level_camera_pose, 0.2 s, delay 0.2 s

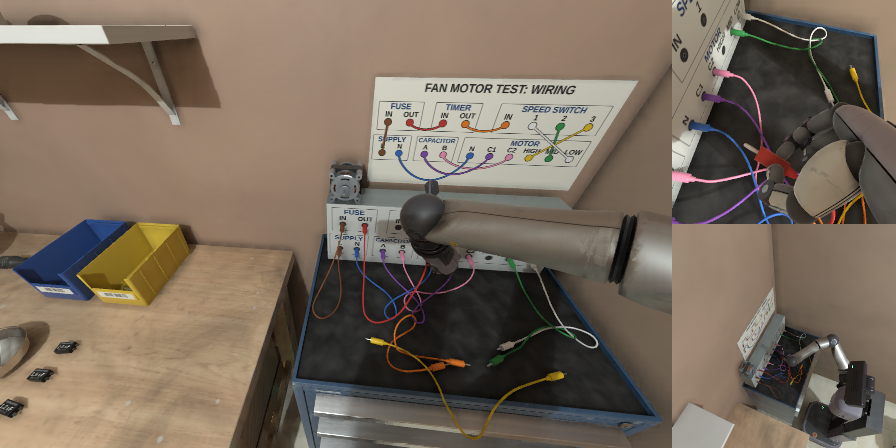R 198 395 389, -12 77 62, 84 41 -35, 2, tips 14 28 91, 15 48 92, 6 38 53, -8 37 47. Base. Head 6 38. Camera 1529, 0 61 79, 100 0 0
R549599347488577562584541465002t500500500i500500500m500500500r500500500 B500500500 E500500

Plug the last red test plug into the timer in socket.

R540607363466575557587548490000t501510495i502491495
